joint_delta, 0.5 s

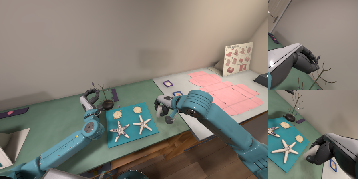R joints 49 31 -49 128 35 -90 38, 439 -73 154, 1 4 -100, 87 49 3, 21, tips 15 28 124, 22 64 126, 4 63 124. L joints 4 35 -33 129 -63 -81 154, 476 300 200, 99 -3 -12, -6 -98 -20, 7, tips 15 -34 125, 22 -56 125, 4 -57 125. Torso joints 292. Base. Head 10 44. Camera 155 14 571, 71 13 -70, 18 -98 0

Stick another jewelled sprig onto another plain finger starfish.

R552550563455602499429485t501508498i499494498m500499500 L571543379539610595221497t499499499i500501500m500501500 B500500500
